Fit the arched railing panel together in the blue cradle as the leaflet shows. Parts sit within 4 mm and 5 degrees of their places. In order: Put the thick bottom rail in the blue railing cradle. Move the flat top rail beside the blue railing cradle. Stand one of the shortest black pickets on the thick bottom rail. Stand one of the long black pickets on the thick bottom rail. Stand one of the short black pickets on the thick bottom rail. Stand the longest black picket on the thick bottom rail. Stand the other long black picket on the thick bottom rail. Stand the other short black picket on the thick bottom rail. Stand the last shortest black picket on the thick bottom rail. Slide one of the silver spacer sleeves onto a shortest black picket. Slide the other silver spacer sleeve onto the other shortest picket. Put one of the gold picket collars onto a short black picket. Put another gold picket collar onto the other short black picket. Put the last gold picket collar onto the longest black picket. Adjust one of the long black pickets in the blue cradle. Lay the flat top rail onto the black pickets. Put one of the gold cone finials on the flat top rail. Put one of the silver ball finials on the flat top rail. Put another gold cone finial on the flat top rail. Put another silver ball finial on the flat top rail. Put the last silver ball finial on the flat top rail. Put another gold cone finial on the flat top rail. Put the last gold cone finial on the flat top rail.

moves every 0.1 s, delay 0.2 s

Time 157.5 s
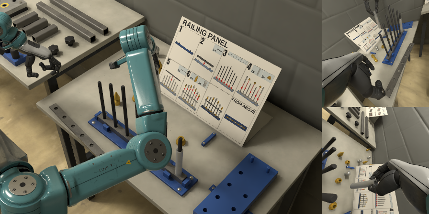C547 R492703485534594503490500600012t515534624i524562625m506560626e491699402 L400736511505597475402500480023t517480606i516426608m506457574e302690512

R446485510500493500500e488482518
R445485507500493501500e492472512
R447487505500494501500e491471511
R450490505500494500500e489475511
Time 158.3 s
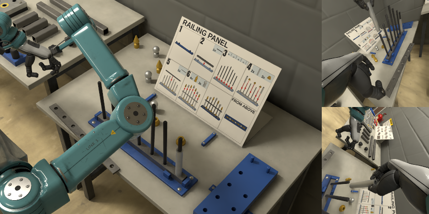C547 R450695493533594509472500596012t515534624i524562625m506560626e480684416 L400736511505597475402500480023t517480606i516426608m506457574e302690512

hold
R500499500
hold
R500500500500500501500
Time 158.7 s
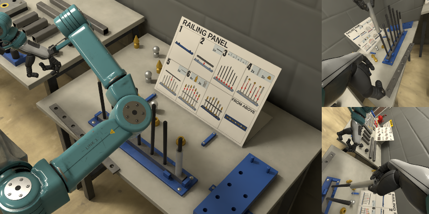C547 R449695493533594510472500596012t515534624i524562625m506560626e480684417 L400736511505597475402500480023t517480607i516426608m506457574e302690512

R501502500500500505500
R502504500499500507500
R502508500499500505500
R500509500
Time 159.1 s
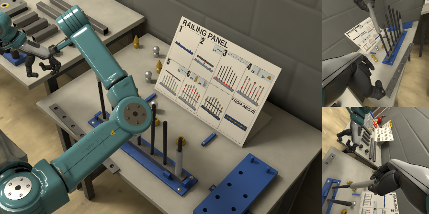C547 R449696493527596509472499596012t515534624i524562625m506560626e480686416 L400736511505597475402500480023t517480607i516426608m506457574e302690512

R500506500
hold
hold
hold
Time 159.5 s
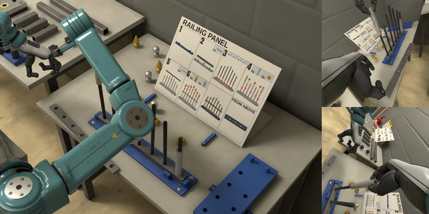C547 R449699493526596509472499596012t515534624i524562625m506560626e481688416 L400736511505597475402500480023t517480606i516426608m506457574e302690512

R500505500
R500511500
R500519500
R500525500
R500531499
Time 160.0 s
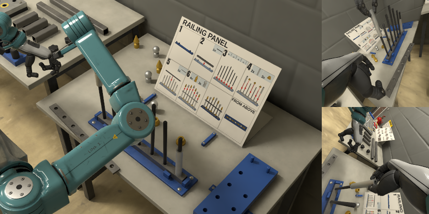C547 R449702493526596509472499596012t515534624i524562625m506560626e482691415 L400736511505597475402500480023t517480607i516426608m506457574e302690512

R500533500
R500534500
R500535500
R500535500
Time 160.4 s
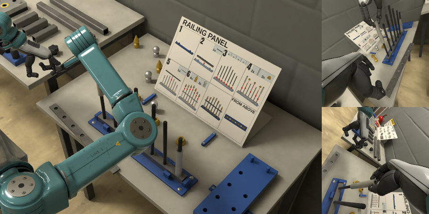C547 R449713493526596509472499596012t515534624i524562625m506560626e483697413 L400736511505597475402500480023t517480607i516426608m506457574e302690512

R500535500
R500535500
R500534499
R500528499
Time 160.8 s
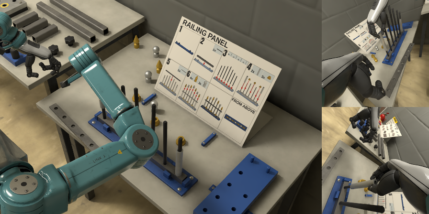C547 R449730493526596509472499596012t515534624i524562625m506560626e483709410 L400736511505597475402500480023t517480607i516426608m506457574e302690512

R499521500e501509495
R500511500
R500503500
hold
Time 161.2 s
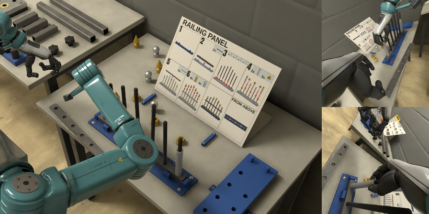C547 R449741493526596509472499596012t515534624i524562625m506560626e483713408 L400736511505597475402500480023t517480607i516426608m506457574e302690512

hold
hold
R500501500500498500500t500508498i500496499m500495498
R500501500500497500500t500499500i500499500m500499500
Ri500501500m500501500
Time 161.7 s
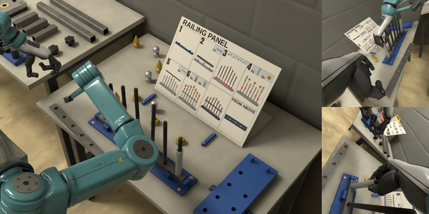C547 R449741493526596509471499596012t515534625i524562625m506560626e483713408 L400736511505597475402500480023t517480606i516426608m506457574e302690512

Rt500499500i499502500m500502500
Rt500499500i500503500m500503500
Rt500498500i500503500m500503500
Rt500491499i500509499m500510499
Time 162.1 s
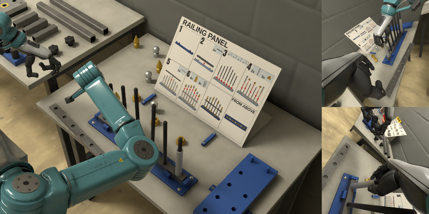C547 R449742493525596510469499595017t515532625i524564626m506562626e483713407 L400736511505597475402500480023t517480607i516426608m506457574e302690512

Ri500508500
Rt500494500i500504500m500506500
R500498500m500501500
R500488500i500499500
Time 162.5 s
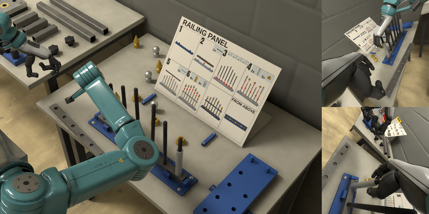C547 R449742493525596510469499595033t515524624i524572625m506571625e483713407 L400736511505597475402500480023t517480606i516426608m506457574e302690512

R500476500i500499500
R500468500
R500464500
R500463500
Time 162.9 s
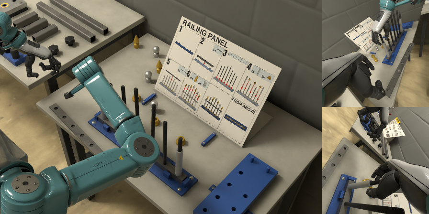C547 R449733493525596510469498595033t515523625i524571625m506571625e484709409 L400736511505597475402500480023t517480607i516426608m506457574e302690512

R500462500
R500462500
R501464500
R506475501501499498500
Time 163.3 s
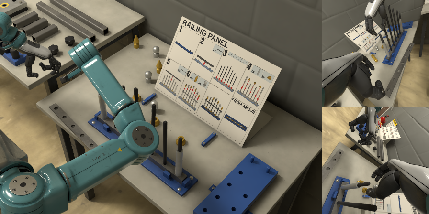C547 R449717493525596510469499595033t515523625i524571625m506571625e483700412 L400736511505597475402500480023t517480607i516426608m506457574e302690512

R509486501501497497500
R508494501
hold
hold
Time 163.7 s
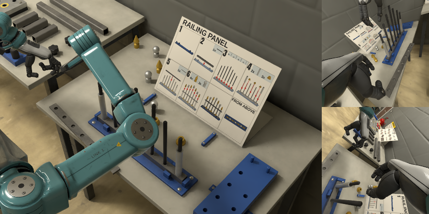C547 R452710494528595511467499594033t515523625i524571625m506571625e484696413 L400736511505597475402500480023t517480607i516426608m506457574e302690512

hold
hold
hold
R500501500
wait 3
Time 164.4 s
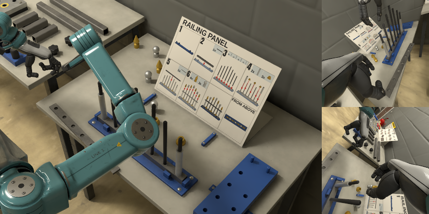C547 R452710494528595511467499594033t515523625i524571625m506571625e484696412 L400736511505597475402500480023t517480606i516426608m506457574e302690512

Rt500499500i500502501m500499500
Rt500492501i499510502m499491494
Rt500480501i497522501m499480479
Rt500471499i493527498m499475461
Rt500477498i493522497m500483462
Rt500484497i497513497m500494475
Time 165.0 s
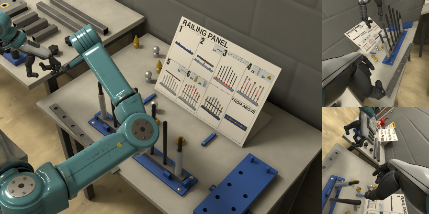C547 R452710494528595511467499594047t515509626i522588627m506554610e484696412 L400736511505597475402500480023t517480607i516426608m506457574e302690512

Ri497505498m501500488
Rm501500495
Ri499503499m501500497
hold
